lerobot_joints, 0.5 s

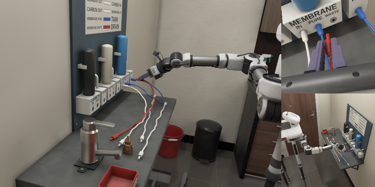R joints 93 104 -92 98 -103 34 34, 796 -401 146, 80 -20 -56, -24 -97 -1, 13. Torso joints 581. Camera 569 839 466, 17 -93 -31, -98 -20 7
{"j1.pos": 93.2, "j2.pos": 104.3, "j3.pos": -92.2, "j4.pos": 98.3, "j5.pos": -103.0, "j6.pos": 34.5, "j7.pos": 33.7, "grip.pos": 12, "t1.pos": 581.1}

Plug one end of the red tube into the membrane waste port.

{"j1.pos": 87.5, "j2.pos": 93.4, "j3.pos": -88.8, "j4.pos": 80.7, "j5.pos": -79.9, "j6.pos": 35.7, "j7.pos": -7.4, "grip.pos": 0, "t1.pos": 581.2}
